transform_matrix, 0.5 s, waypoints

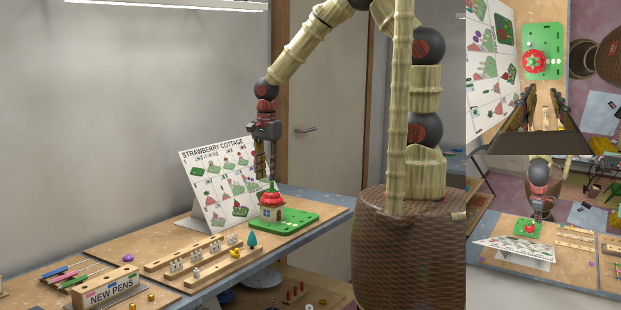R 470 176 211, 1 -1 -100, -98 -21 0, 32. Base. Camera -771 1320 645, 76 -61 -21, -63 -78 -1
matrix: 0.210 -0.978 0.007 0.470 -0.978 -0.210 -0.011 0.176 0.013 -0.004 -1.000 0.211; gripper: 0.032
base: 0.000 0.000 0.000

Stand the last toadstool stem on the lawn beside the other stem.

matrix: 0.210 -0.978 0.000 0.390 -0.978 -0.210 -0.003 0.356 0.003 0.001 -1.000 0.180
